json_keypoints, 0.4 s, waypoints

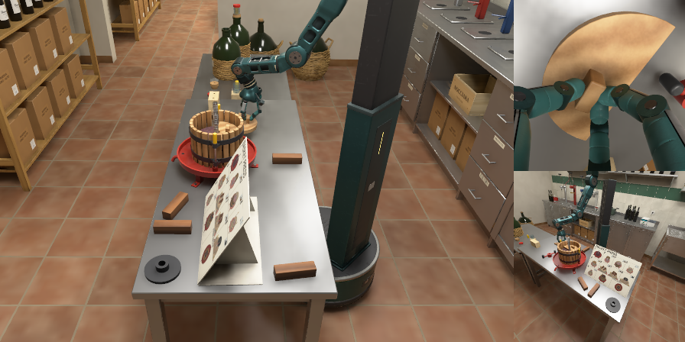R 428 150 90, 13 13 -98, 69 69 19, 8, tips 0 -24 152, 5 3 152, -6 3 152. Base. Camera -793 1388 982, 56 -61 -57, -72 -69 2
{"arm": {"points": [412.0, 134.2, 207.8, 418.2, 140.3, 87.3, 437.9, 160.0, 92.6], "thumb": [0.0, -24.4, 151.5], "index": [5.5, 3.2, 151.8], "middle": [-5.8, 3.4, 151.5]}, "base": [0.0, 0.0, 0.000]}

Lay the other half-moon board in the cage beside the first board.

{"arm": {"points": [451.2, 152.8, 252.5, 447.3, 164.3, 132.2, 458.8, 190.9, 138.0], "thumb": [0.0, -9.7, 145.1], "index": [-12.8, -7.4, 137.7], "middle": [12.4, -7.2, 138.3]}}
